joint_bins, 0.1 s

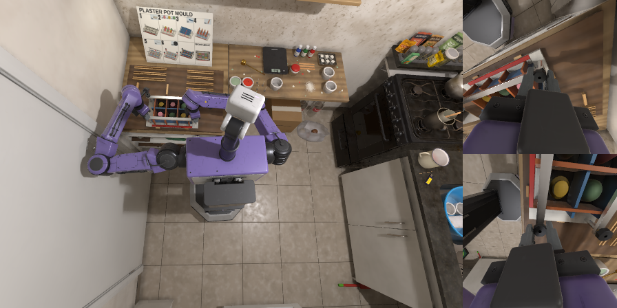R joints 71 -8 106 92 18 139 119, 341 145 99, 0 0 -100, 98 21 0, 27. L joints 129 102 58 126 -50 -123 -150, 359 417 100, 0 0 -100, 63 78 0, 27. Torso joints 728. Base. Camera -181 78 1193, 26 -11 -96, -7 -99 10

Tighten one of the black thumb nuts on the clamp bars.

128 128 128 128 128 128 130 0 123 127 132 128 128 130 171 110 128 128 128 128
